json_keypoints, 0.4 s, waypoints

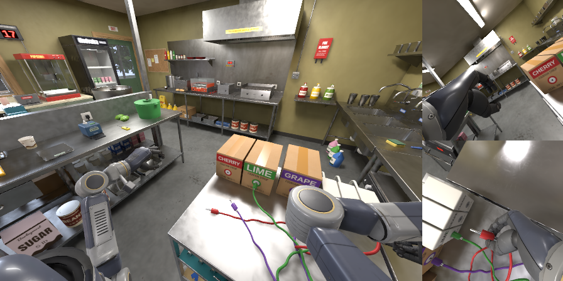R 523 -378 166, 42 55 -72, -10 -76 -64, 13, tips 16 33 124, 22 62 126, 7 59 125, -10 43 55, -22 42 51. L 505 408 258, 70 -11 -70, -70 10 -71, 29, tips 15 -25 125, 24 -69 126, 7 -69 125, -10 -40 66, -22 -39 59. Base. Camera 120 31 634, 82 29 -49, 33 -94 0
{"right": {"points": [472.3, -443.7, 252.5, 524.7, -365.6, 176.1, 521.3, -390.4, 155.4], "thumb": [16.3, 32.8, 124.2], "index": [21.7, 61.5, 126.4], "middle": [6.6, 59.0, 125.1], "ring": [-9.9, 43.1, 55.5], "little": [-22.0, 42.3, 50.7]}, "left": {"points": [421.1, 421.6, 342.2, 488.1, 410.9, 240.2, 522.5, 406.0, 275.2], "thumb": [14.8, -24.6, 124.7], "index": [23.5, -68.8, 125.7], "middle": [6.7, -69.0, 125.0], "ring": [-9.9, -40.3, 66.0], "little": [-21.7, -39.4, 59.1]}, "base": [0.0, 0.0, 0.000]}

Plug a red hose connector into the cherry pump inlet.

{"right": {"points": [483.2, -479.8, 161.5, 545.1, -413.5, 82.2, 538.4, -426.8, 68.5], "thumb": [16.5, 64.7, 109.3], "index": [19.6, 38.0, 116.3], "middle": [5.0, 46.5, 117.8], "ring": [-10.0, 43.4, 55.2], "little": [-21.6, 42.3, 50.7]}, "left": {"points": [421.1, 422.2, 341.9, 488.0, 411.5, 239.8, 522.5, 406.5, 274.9], "thumb": [14.2, -24.6, 124.7], "index": [23.6, -69.6, 125.7], "ring": [-9.9, -40.4, 66.1], "little": [-21.6, -39.4, 59.2]}, "base": [-0.3, -0.1, 0.000]}
